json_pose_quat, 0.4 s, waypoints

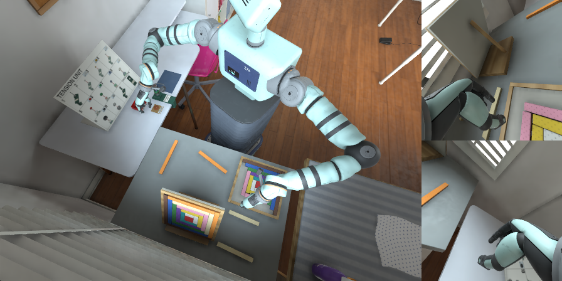R 469 -279 133, -1 0 -100, 100 0 -1, 18, tips 12 18 105, 12 61 106, 6 36 62. L 447 381 83, -11 3 -99, -98 19 11, 19, tips 13 -18 104, 13 -61 105, 5 -37 62. Base. Camera 623 330 940, -29 -29 -91, -70 72 0
{"right": {"position": [0.469, -0.279, 0.133], "rotation": [0.002, -0.708, -0.706, 0.004], "gripper": 0.018, "thumb": [0.012, 0.018, 0.105], "index": [0.012, 0.061, 0.106], "middle": [0.006, 0.036, 0.062]}, "left": {"position": [0.447, 0.381, 0.083], "rotation": [0.032, 0.635, -0.770, -0.047], "gripper": 0.019, "thumb": [0.013, -0.018, 0.104], "index": [0.013, -0.061, 0.105], "middle": [0.005, -0.037, 0.062]}, "base": [0.000, 0.000, 0.000]}

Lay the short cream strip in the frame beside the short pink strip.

{"right": {"rotation": [0.003, -0.708, -0.706, 0.004], "thumb": [0.012, 0.017, 0.105]}, "left": {"position": [0.490, 0.412, 0.052], "rotation": [0.005, 0.807, -0.590, -0.005], "thumb": [0.013, -0.017, 0.105], "index": [0.012, -0.061, 0.105]}}
